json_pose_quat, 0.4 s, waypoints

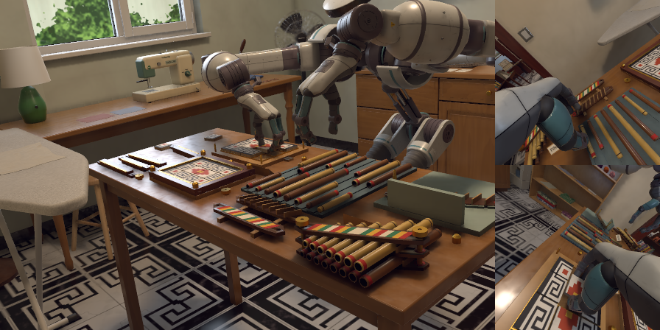R 679 97 840, 0 0 -100, -11 99 0, 45, tips 22 24 153, 30 90 155, 6 90 154. L 817 507 977, 0 0 -100, -100 -1 0, 58, tips 22 -19 153, 30 -97 155, 6 -97 155. Base. Camera 1543 1336 1265, -50 -81 -31, -82 56 -10
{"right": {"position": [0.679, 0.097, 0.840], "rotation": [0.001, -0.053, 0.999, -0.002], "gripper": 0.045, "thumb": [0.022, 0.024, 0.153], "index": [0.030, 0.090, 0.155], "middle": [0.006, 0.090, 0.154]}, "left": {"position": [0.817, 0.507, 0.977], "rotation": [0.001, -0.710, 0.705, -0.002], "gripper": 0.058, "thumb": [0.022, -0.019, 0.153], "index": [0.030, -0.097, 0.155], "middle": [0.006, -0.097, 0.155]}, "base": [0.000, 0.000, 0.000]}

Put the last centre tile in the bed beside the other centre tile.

{"right": {"position": [0.679, 0.097, 0.837], "rotation": [0.002, -0.054, 0.999, -0.002], "gripper": 0.031, "thumb": [0.022, 0.035, 0.151], "index": [0.030, 0.082, 0.154], "middle": [0.006, 0.087, 0.153]}, "left": {"thumb": [0.021, -0.019, 0.153]}}
